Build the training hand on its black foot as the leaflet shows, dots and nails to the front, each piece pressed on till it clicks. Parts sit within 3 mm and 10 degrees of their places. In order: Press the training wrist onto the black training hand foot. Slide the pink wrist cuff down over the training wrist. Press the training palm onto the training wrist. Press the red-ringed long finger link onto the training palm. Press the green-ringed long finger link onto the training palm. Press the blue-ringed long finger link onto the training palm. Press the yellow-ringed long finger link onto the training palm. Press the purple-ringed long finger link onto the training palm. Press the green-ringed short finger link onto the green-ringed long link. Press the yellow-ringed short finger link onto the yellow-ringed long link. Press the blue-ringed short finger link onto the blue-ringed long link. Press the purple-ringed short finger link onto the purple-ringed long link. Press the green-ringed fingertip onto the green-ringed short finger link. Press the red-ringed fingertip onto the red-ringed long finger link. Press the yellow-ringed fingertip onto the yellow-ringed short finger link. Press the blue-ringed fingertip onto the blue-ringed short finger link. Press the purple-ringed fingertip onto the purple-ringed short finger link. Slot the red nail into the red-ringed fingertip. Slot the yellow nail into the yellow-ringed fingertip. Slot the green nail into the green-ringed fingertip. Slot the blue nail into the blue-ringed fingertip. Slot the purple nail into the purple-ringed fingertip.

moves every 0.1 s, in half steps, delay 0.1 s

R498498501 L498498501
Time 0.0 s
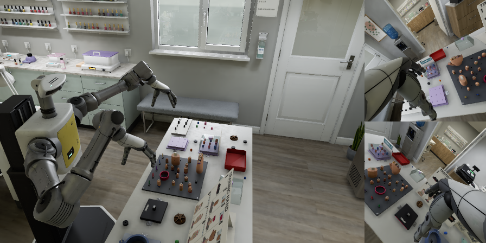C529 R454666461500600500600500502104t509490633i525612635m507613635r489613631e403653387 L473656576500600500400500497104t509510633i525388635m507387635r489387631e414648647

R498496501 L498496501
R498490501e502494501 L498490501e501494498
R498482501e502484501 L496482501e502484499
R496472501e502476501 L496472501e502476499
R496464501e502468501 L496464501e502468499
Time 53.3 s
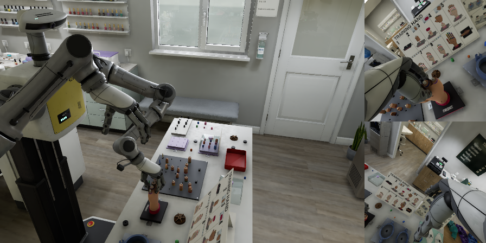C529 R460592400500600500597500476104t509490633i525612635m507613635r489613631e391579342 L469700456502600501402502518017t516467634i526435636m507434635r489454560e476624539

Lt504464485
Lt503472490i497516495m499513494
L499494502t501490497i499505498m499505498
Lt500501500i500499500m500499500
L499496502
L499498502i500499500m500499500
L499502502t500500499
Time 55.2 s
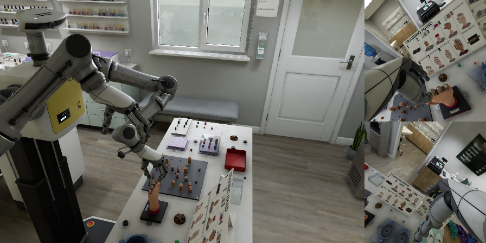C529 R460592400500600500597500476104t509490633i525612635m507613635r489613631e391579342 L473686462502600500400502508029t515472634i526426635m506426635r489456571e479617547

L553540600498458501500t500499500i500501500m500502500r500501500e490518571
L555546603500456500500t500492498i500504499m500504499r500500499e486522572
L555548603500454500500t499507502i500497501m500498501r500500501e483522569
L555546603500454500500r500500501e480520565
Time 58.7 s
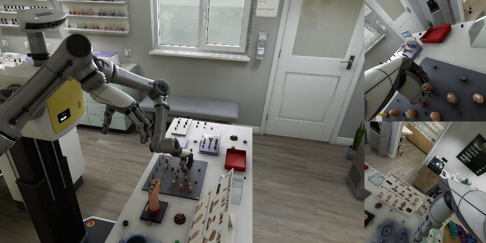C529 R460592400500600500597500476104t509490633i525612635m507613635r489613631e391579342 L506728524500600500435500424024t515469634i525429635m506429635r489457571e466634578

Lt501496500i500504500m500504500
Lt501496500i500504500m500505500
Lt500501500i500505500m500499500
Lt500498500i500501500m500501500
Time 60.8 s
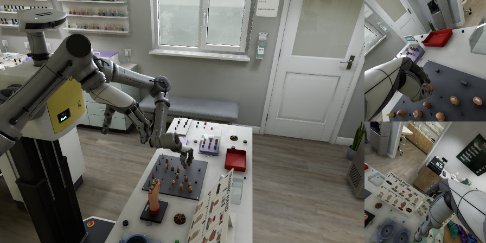C529 R460592400500600500597500476104t509490633i525612635m507613635r489613631e391579342 L506720524500600500435500424014t516464634i526435636m507433635r489455564e467630581

L475476467499522498500e510486491
L460462444499536498500e515480486
L450452429499544498500e518478481
L444448422500548500500t501493498i499503499m500504499e517480477
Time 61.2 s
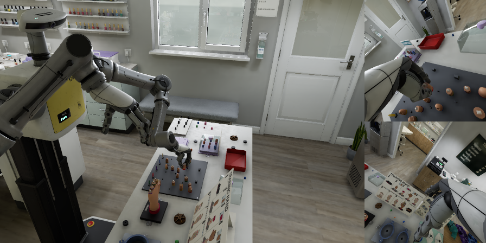C529 R460592401500600500597500476104t509490633i525612635m507613635r489613631e391579342 L502716517501600500424500435014t516464634i526435636m507433635r489455564e469628580

L443446420500550500500t501492498m500505499r500500499e518480473
L443446420500550500500t501492498e519478470
L443450420498550501500t501492498m500505498r500499499e520476466
L444452422498550501500t501492498e519476464
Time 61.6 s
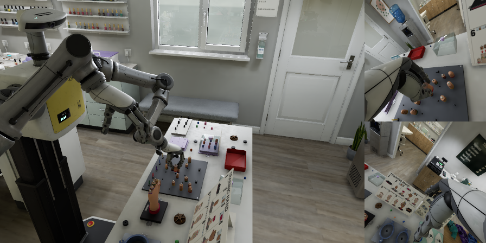C529 R460592400500600500597500476104t509490633i525612635m507613635r489613631e391579342 L489704498501600500405501469014t516464634i525435636m507433636r489455563e473622572

L445456419498550501500e520476457
L443462420500548500500e518482452
L443474418500548500500e515490446
L446488423498544501500e511496447
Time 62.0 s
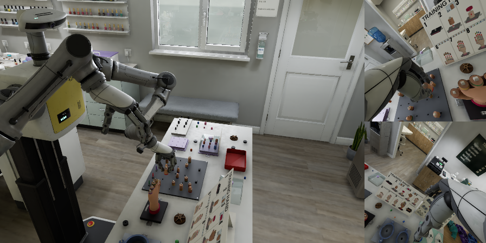C529 R460592400500600500597500476104t509490633i525612635m507613635r489613631e391579342 L480696484502600499400502500014t516464634i525435636m507433636r489454562e476619565

L461496448498530501500
L479498475498516501500
L492498494
hold
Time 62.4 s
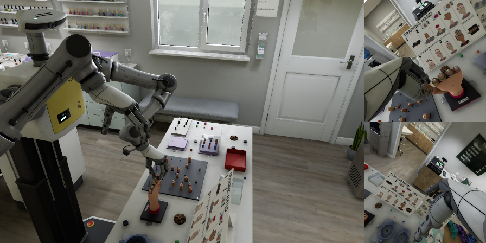C529 R460592400500600500597500476104t509490633i525612635m507613635r489613631e391579342 L471695471501600499403502523014t516464634i525435636m507433636r489454562e478619557

hold
hold
hold
hold
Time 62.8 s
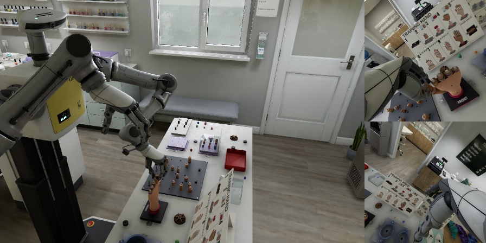C529 R460592400500600500597500476104t509490633i525612635m507613635r489613631e391579342 L471695471501600498403502523014t516464634i525435636m507433636r489454562e478619557

hold
L499498502
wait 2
L499500502501500498500
L498502501
L500508500503498497500
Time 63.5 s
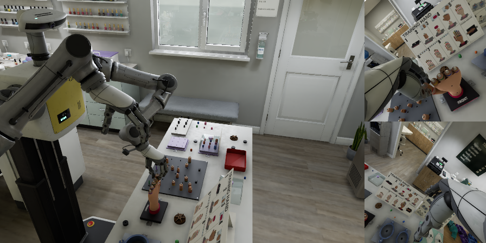C529 R460592400500600500597500476104t509490633i525612635m507613635r489613631e391579342 L472695471502600499403502523014t516464634i525435636m507433636r489454562e478619557

L500514500
L499516502
L499512502
L499508502500500500500
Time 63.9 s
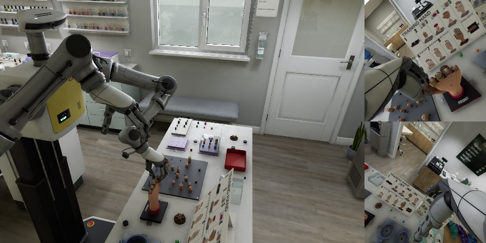C529 R460592400500600500597500476104t509490633i525612635m507613635r489613631e391579342 L472697471503600500403503522014t516464634i525435636m507433636r489454562e477621555

L499504502
L499502502
hold
hold
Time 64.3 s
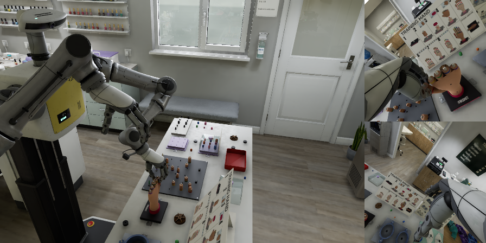C529 R460592400500600500597500476104t509490633i525612635m507613635r489613631e391579342 L472699471503600500403503522013t516464634i525435635m507433636r489454562e477622555

Lt502487496i499506498m500507497
Lt502479493i499510497m499511496
L499502502t503477492i498511496m499512495r500500499
L499504502t503477491r500500498
L499508502t503477491
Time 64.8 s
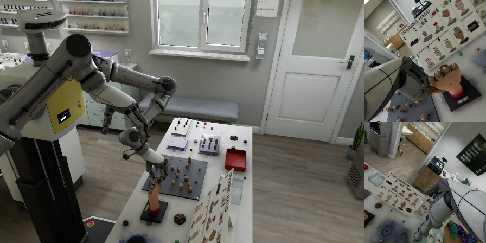C529 R460592400500600500597500476104t509490633i525612635m507613635r489613631e391579342 L472699471503600500403503522012t516463634i526436635m506434635r489454562e477622555

L499514502t503477492
L499516502t502478492e498504494
L499516504t502478492
L499516504t502478492
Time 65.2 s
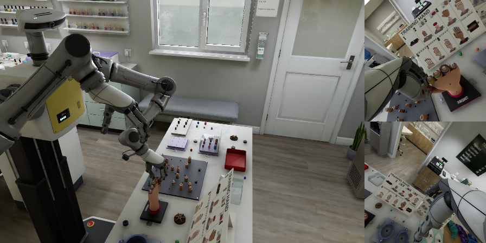C529 R460592400500600500597500476104t509490633i525612635m507613635r489613631e391579342 L472699471503600500403503522011t516463634i525436635m506434635r489454561e477622555

Lt502478492
Lt502477492
Lt502477492
L499514504t502477492
L499508504t502477492
L499502504t502477492
L499496504t502477492
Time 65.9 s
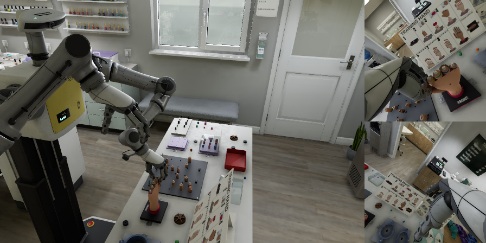C529 R460592400500600500597500476104t509490633i525612635m507613635r489613631e391579342 L472699471503600500403503522011t516463634i525436635m506434635r489454561e477622555

L499492502t502477491
L499492502t502477491
Lt502477491
Lt502477492
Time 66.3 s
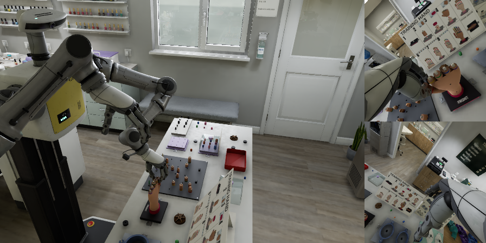C529 R460592400500600500597500476104t509490633i525612635m507613635r489613631e391579342 L472699471503600501403502522012t516463634i525436635m506434635r489454561e477622555

Lt502477492
Lt502483494i499508497m500509496
Lt501494498i500503499m500503499
L499496504t500501500i500499500m500499500
L499498504
Li499499500m500499500
L499500502t500500499i500499500m500499500
L499502502t500502500i500497500m500497500
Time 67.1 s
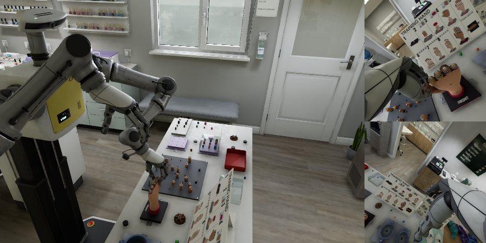C529 R460592400500600500597500476104t509490633i525612635m507613635r489613631e391579342 L472699471503600500403503522016t516465635i525434635m506432636r489454561e477622555

Lt499507500i500493500m500494500r500501503
L499498502t499507500m500496500r500501506
L499492502t499504500i500497500r500501506
L499484502r500501506
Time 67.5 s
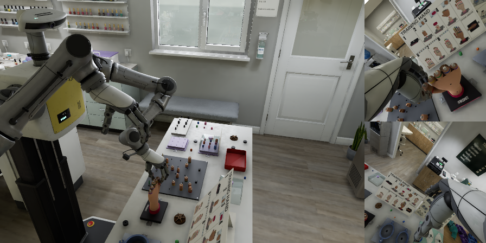C529 R460592400500600500597500476104t509490633i525612635m507613635r489613631e391579342 L472699471503600500403503522027t515471635i525428635m506427636r489455563e477622555

L499464504r500501505e509472502
L502450514t500498500i500501500m501502499r500501504
L517464539
L533494568e497470573
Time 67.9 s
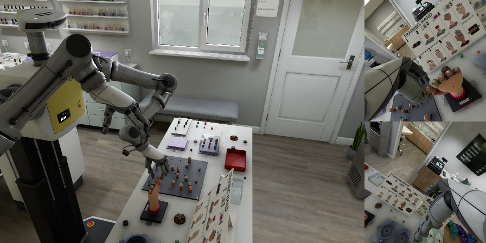C529 R460592400500600500597500476104t509490633i525612635m507613635r489613631e391579342 L473692473503600500403503522026t515471635i525428635m507428635r489456571e478616559

L548520593e486476595
L553534606501500502500e476482606
L554540610e470482605
L554538608e465484600
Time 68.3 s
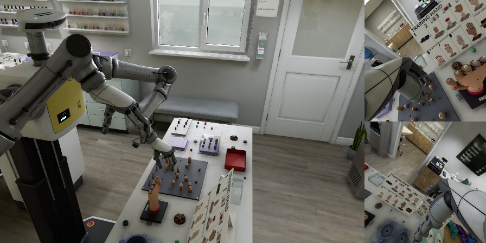C529 R460592401500600500597500476104t509490633i525612635m507613635r489613631e391579342 L483696491502600501403502522025t515470634i525429635m507429635r489456571e474612580

L556538607498502501500e461482593
L554540608e460482583
L554540610e459486573
L554538608501500502500e461488564
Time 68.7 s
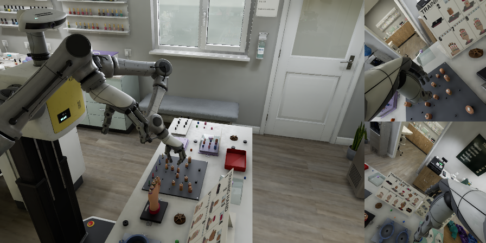C529 R460592400500600500597500476104t509490633i525612635m507613635r489613631e391579342 L493704511501600500403501523025t515470634i525429635m507429635r489456571e468609594

L554538608e463490555
L556538607e467492546
L552536602498500501500e471498537
L545532591e475504530
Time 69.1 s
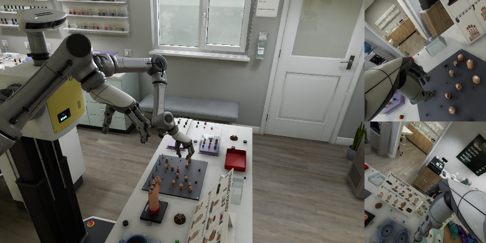C529 R460592401500600500597500476104t509490633i525612635m507613635r489613631e391579342 L506713535500600501403500524025t515470634i525429635m507429635r489456571e458606607

L531518560
L515510531
L505500509
hold
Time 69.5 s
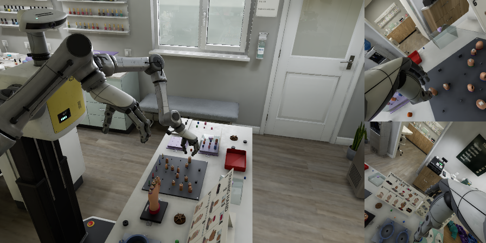C529 R460592401500600500597500476104t509490633i525612635m507613635r489613631e391579342 L512717547500600500403500524025t515470634i525429635m507429635r489456571e456607610

hold
hold
hold
L498500501
hold
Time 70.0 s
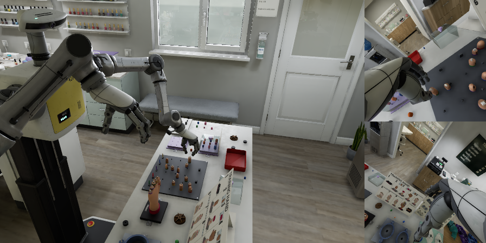C529 R460592401500600500597500476104t509490633i525612635m507613635r489613631e391579342 L512717547500600500403500524025t515470634i525429635m507429635r489456571e456607610

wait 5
L498498499
hold
hold
hold
L498500499
L498506499
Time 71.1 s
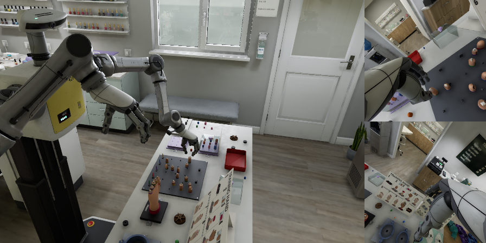C529 R460592401500600500597500476104t509490633i525612635m507613635r489613631e391579342 L512717546500600500403500524025t515470634i525429635m507429635r489456571e456607610

L498522499
L498536499
L498538499
L498532499
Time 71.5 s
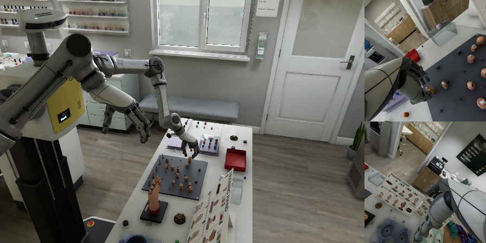C529 R460592401500600500597500476104t509490633i525612635m507613635r489613631e391579342 L512724546500600500403500524025t515470634i525429635m507429635r489456571e456613609

L498518499
L498508501
L498500501
hold
